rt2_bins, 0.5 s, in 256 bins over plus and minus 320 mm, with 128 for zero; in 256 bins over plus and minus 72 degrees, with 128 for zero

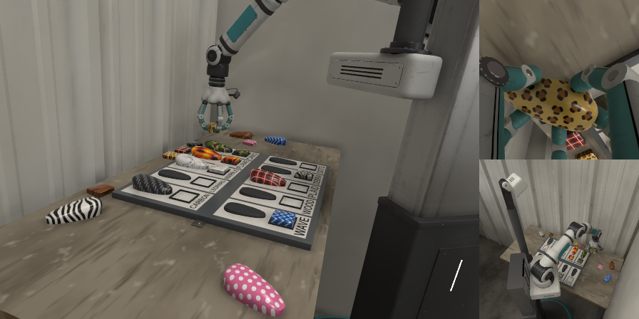R 554 420 77, 0 0 -100, -86 50 0, 63, tips 0 -43 146, 31 -10 144, 26 35 146, -19 26 143, -41 -12 146. Base. Camera -587 659 330, 91 -28 -31, -26 -96 9

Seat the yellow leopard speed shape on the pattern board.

0 81 152 129 128 129 49 177 128 128 128 128 128 128 128 128 128 128 128 128 128 128 128 128 128 128
